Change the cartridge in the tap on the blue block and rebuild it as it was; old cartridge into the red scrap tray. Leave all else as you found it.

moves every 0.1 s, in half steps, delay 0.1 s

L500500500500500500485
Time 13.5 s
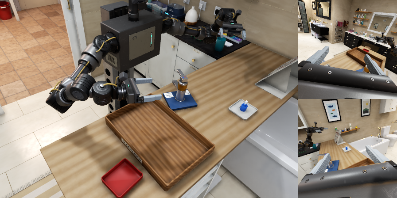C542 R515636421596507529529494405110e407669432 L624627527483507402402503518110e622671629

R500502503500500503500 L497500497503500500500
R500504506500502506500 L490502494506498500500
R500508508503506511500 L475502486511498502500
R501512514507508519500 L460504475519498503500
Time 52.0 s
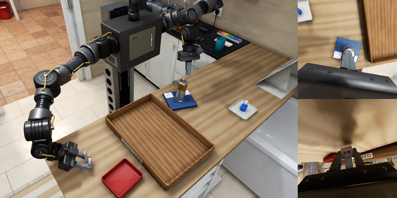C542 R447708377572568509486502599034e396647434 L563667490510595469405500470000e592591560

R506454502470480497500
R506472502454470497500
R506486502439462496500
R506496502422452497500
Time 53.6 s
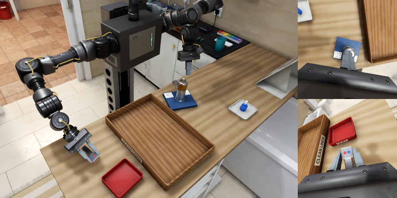C542 R453706378568561459439516422034e369647456 L563667490510595469405500470000e592591560

R503552503470482516500
R499542501485490508500
R500528500493496505521
R500514500
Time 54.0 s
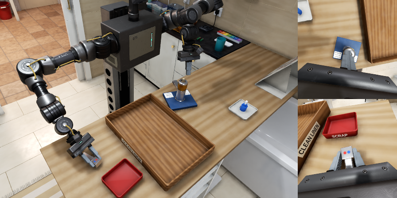C542 R453715379567560456446500416034e370647454 L563667490510595469405500470000e592591560

R501504501
hold
hold
hold
R500492500 L496500502497508500540
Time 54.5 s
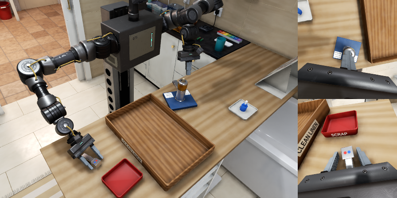C542 R454715379567560456446499416055e371647454 L563667490510595469405500470000e592591560

R500482500 L490500502494520500540
R501462501 L485506505490532499540
R503444505 L481512507489540498540
R512426516501500501500 L485518505491532498540
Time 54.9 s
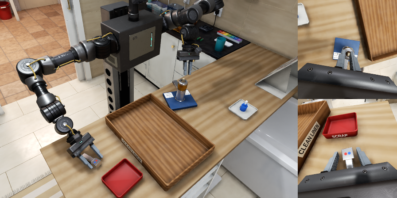C542 R454710379567560456445499416055e369647456 L561667491505593464401500485029e596593563

R523412526503500503500 L490518502494520500540
R538406542505498507500 L494514500497508500500
R547406555505498510500
R562404571506498511500
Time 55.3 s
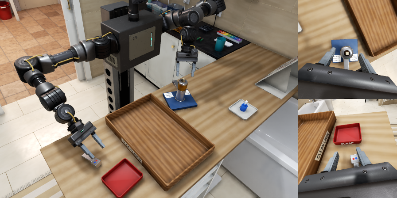C542 R459694385565563458446500416055e368645457 L559670491501592460400500497076e599595563

R572404585508498512500
R581406596509496514500
R582412597509496516500
R573430584509498514500e588472428
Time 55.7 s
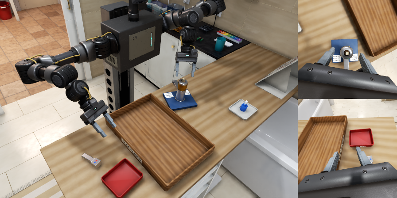C542 R472675402561570462447499415055e378643447 L559670491501592460400500497076e599595563

R561454567506500511500e576466442
R552468559508498509500e571462453
R556474566508496509500e571442462
R570480584508496512500e584414465
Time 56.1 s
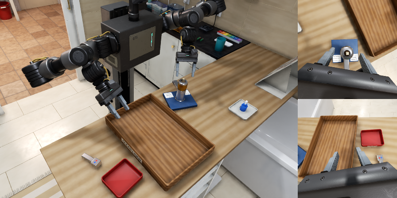C542 R482667413556575464448499415055e389638439 L559670491501592460400500497076e599595563

R582486597508498515500e596390470
R587494604509498516500e611376484
R587498604511498515500e616368502
R582502603511496515500e617362522
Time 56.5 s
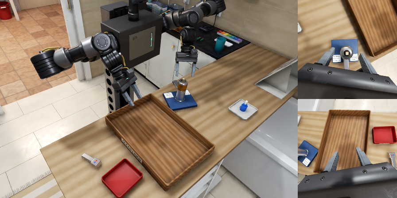C542 R499664434548582470449499414055e413612434 L559671491501592460400500497076e599595563

R581502602511496515500e624370535
R581502602511498515500e633396538
R581502599509498514500e632426535
R575502591511496512500e620448534
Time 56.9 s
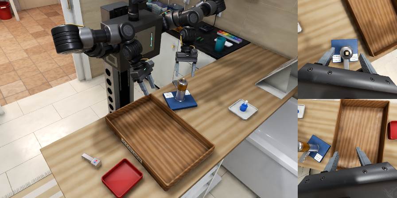C542 R513664451541588476451499413055e432594439 L559670491501592460400500497076e599595563

R564502576509496511500
R549500559506498508500
R535500545504498504500
R523500531503498503500
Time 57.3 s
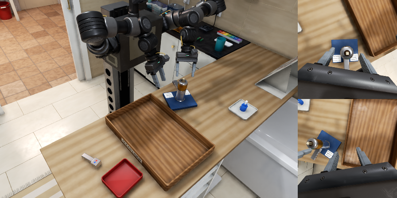C542 R526664467534592481452499412055e455584447 L559670491501592460400500497076e599595563

R512500516
R506500505501500501500
hold
hold
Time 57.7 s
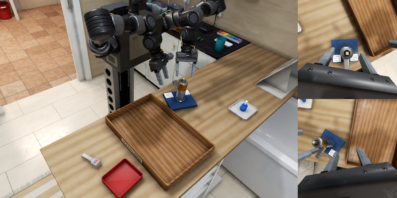C542 R529664470533593482453500412055e458584448 L559670491501592460400500497076e599595563

hold
L500508497
L498518496500500500490
L498536496
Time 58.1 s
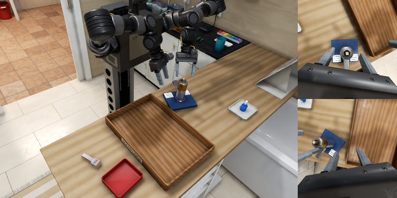C542 R529664470533593483453500412055e458584448 L559671491501592460400500497076e599595563

L497546497
L499542499
L500530500
L500514500
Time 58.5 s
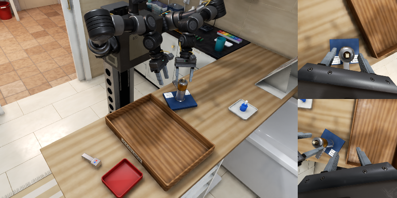C542 R529664470533593483453500412055e458584448 L558679491501592460400500497066e600600560

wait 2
L500500500500500500460
L500500500500500500460
L500500500500500500460
hold
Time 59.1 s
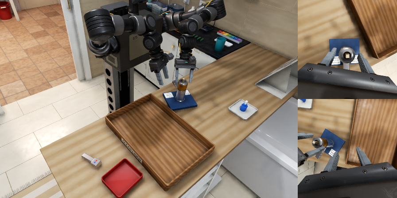C542 R529664470533593483453500412055e458584448 L558680491501592460400500497066e600601559

L500500500500500500460
L500500500500500500490
L500500500500500500490
L500500500500500500490
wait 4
L500494500
L500488500
L500482500
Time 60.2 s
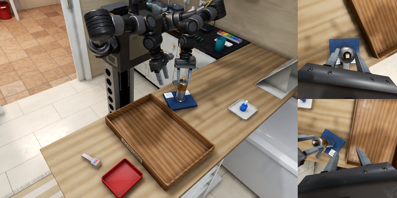C542 R529665470533593483453500412055e458584448 L558680491501592460400500497049e600601559

L500476500
L500470500
L500480503
L503490500
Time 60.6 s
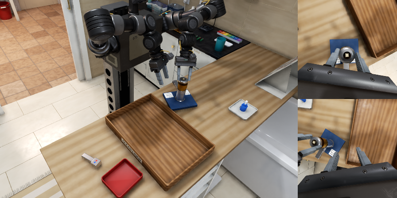C542 R529664470533593483453500412055e458584448 L558676491501592460400500497049e599599560

L501496499
hold
hold
hold
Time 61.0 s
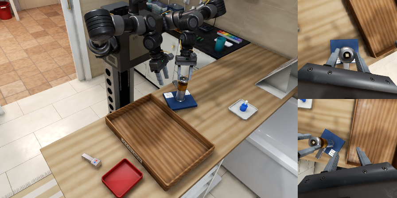C542 R529664470533593483453500412055e458584448 L558675491501592460400500497049e599599561

R503500503503506500526 L500492500
R504500504506514500500 L501482501
R510500509511528499500 L503466503e494476516
R516500512515540498500 L507460507500498500500e494472522
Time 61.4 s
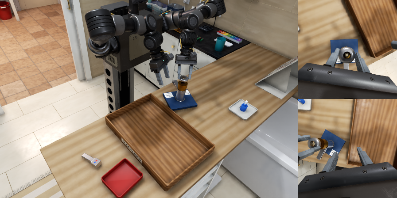C542 R530664471531593483445504417074e459584448 L559672491501592460400500497049e599597562

R524500518522558496500 L521468513500492500500e500476527
R528500520527572497500 L535486523500484500500
R534502525531588498500 L557508535501476501500
R540502527532600497500e555500522 L574528547503470500500
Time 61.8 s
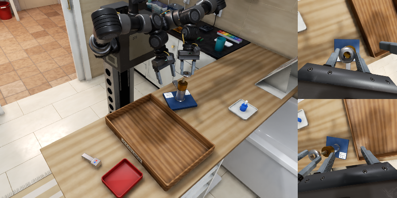C542 R534664474527595486418515444081e465584450 L563668494504592460400500490049e599594566

R544500531534610498500e560500526 L593550558503462500500
R543500533533610500500e560504526 L600566565500456500500
R541500532528612501500e561508525 L599584564500456500500
R540502530527614503500e555498538 L590596559499462499500
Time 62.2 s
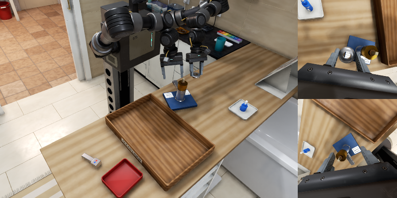C542 R542665480519598490403520517081e476584455 L581678505513592463406500465049e607598575

R541502529523614504500e553496542 L572602545499470499500
R540500530522614506500e553500539 L554602535499476499500
R540500530519612506500e552500541 L532600521
R539502529516608506500e549506538 L519596512500492500500
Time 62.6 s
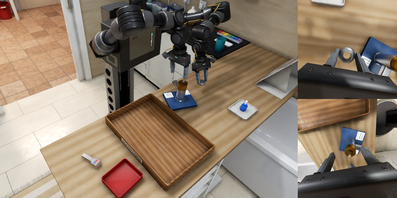C542 R551665487508600496450508586081e489584464 L595701514521592466415500447049e617615579

R534508525512596508500e545506537 L507582504
R528516522509582508500e540510530 L501566501
R522528517506564505500e535516518 L497544500
R516536512504548504500 L497528500499500499521
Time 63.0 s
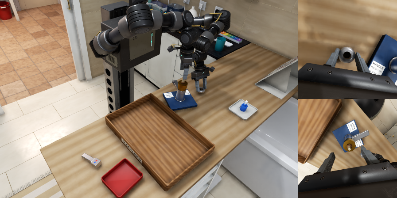C542 R557668491502600499505501600081e497586470 L596714515521592467416500445049e620625577

R510532506501528501500 L499512499
R504524504501514501500
R501512501500506500500
hold
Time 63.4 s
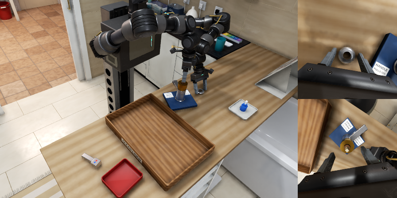C542 R558673492500600500518500598081e500589470 L595716514522591466416500445070e620626576

R500500500
hold
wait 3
R500506500
R500516500
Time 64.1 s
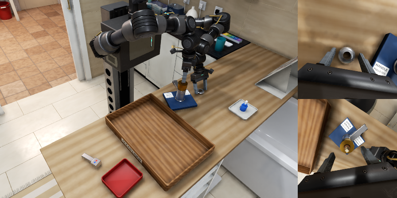C542 R558673492500600500519500598081e501590469 L595716514522591466416500445070e620626576

R499534499
R500548497499500501490
R500558497
R500556500
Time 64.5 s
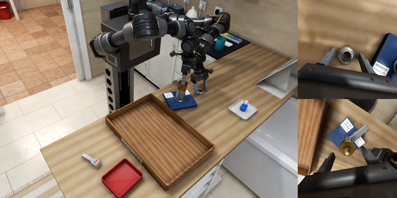C542 R558679492500600500519500598081e502593468 L595716514522591466416500445070e620626576

R499544501
R500528500
hold
R500504500
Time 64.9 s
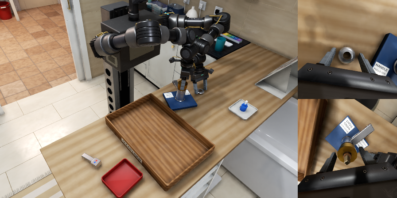C542 R558687492500600499519501598071e505599466 L595716514522591466416500445070e620626576

hold
R499500501500500500460
R500500500500500500460
R500500500500500500460
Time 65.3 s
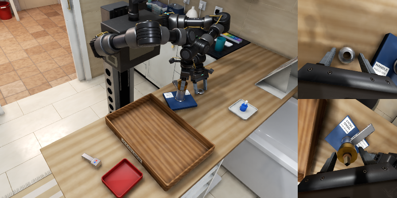C542 R558688492500600499519501598061e505599466 L595716514522591466416500445070e620626576

R500500500500500500460
R500500500500500500490
R500500500500500500490
R500500500500500500490
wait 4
R500500500501460501500e496488507 L500492500500500500474
R500500500501418501500 L501482499
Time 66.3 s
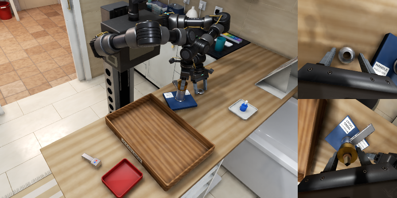C542 R558688492500600499519501598056e505599466 L595716514522591466416500445070e620626576

R500500500501388501500 L508464494500498500500
R500500500501378501500e494476516 L519448488500496500500
R500500500501374501500 L533430478501492499500
R500500500501372501500 L548420470501488499500
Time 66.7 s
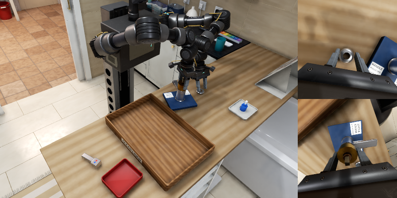C542 R558688492500600499447500585056e504594469 L598708513522591466417500444044e619620578

R500500500501372501500e496474523 L563422457500484500500
R500500500501372501500 L579434447500482500500
R500500500501374501500 L593454438500478500500
R500500500500372503500 L604470432501476499500e481492461
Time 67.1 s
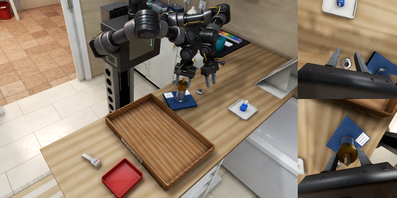C542 R558688492500600500401500515056e503590473 L611694505526592469424500435044e616614578

R500500500500374503500 L608488427500474497500e477502447
R500500500499372501500 L611494427498474496500
R500500500499372501500 L608500430498474496500
R500500500499374501500e501490517 L600502436498476496500
